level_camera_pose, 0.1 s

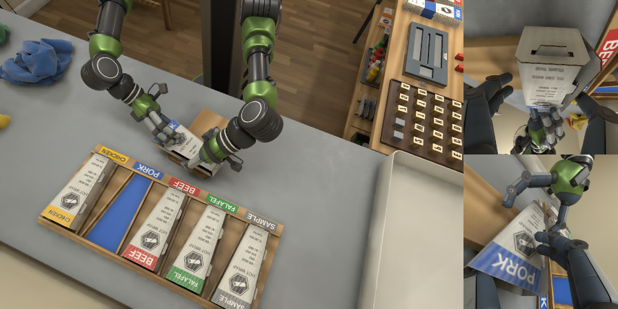R -112 595 338, 69 28 -66, -21 -80 -56, 36, tips 0 -54 146, 12 -1 140, -12 0 140. L -49 620 318, -44 83 34, -61 0 -79, 89, tips 0 54 146, 12 -52 146, -12 -52 147. Base. Camera 676, 6 89 44, 100 -7 0
R472649334569528434479420444036t500500500i500500500m500500500 L488655329456583534439500421089t500500500i500500500m500500500 B500500500

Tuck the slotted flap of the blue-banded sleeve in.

R472650335569529434480420444045t500492498i500499501 L487655330456583534438500421078t500501500i500512500m500512500
